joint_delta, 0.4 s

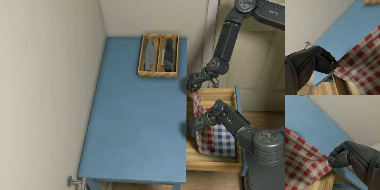R joints 101 29 -125 104 -133 57 -81, 563 -104 870, 3 0 -100, 100 -5 3, 0, tips 14 38 103, 18 48 106, 3 45 105, -11 41 102, -24 43 92. L joints 98 34 -122 106 45 -57 94, 559 117 868, 3 0 -100, -100 0 -3, 0, tips 14 -37 102, 19 -47 105, 3 -46 104, -11 -42 102, -24 -44 92. Torso joints 694. Base. Camera 628 892 2154, 11 -60 -79, -99 -9 -8

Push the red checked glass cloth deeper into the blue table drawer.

R488493498482490494501500t501513494i499489496m501497499r500500500l500500500 L488493501479494510497500t501490496i499510496m501502499r500500500l500500500
